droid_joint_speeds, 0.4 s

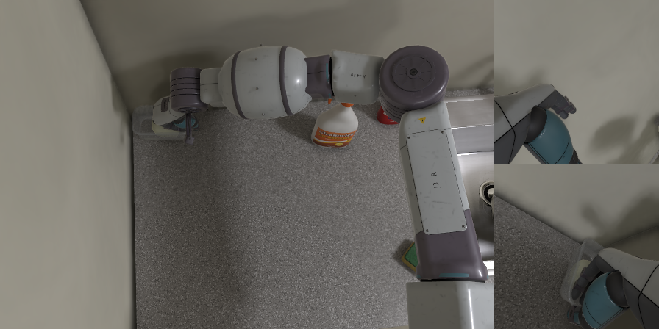R joints -37 101 39 89 79 -57 11, 619 -700 55, -34 -24 -91, 94 -6 -34, 12, tips 22 42 153, 29 74 154, 6 74 154. L joints 36 140 42 103 136 -88 40, 366 212 770, 0 0 -100, -100 0 0, 119, tips 21 14 152, 30 -130 154, 6 -130 154. Torso joints 499. Camera 394 -171 1151, 4 -38 -92, -98 -19 3

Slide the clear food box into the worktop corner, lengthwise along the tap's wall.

[0.01, 0.00, 0.00, 0.00, 0.00, -0.01, 0.00, 0.85, -0.002, -0.005, 0.001, 0.000, 0.010, 0.000, 0.000, 0.010, 0.002, 0.00, 0.00, 0.00, 0.00, 0.00, 0.00, 0.00, 0.00, 0.000, 0.000, 0.000, 0.000, 0.000, 0.000, 0.000, 0.000, 0.000, 0.000]
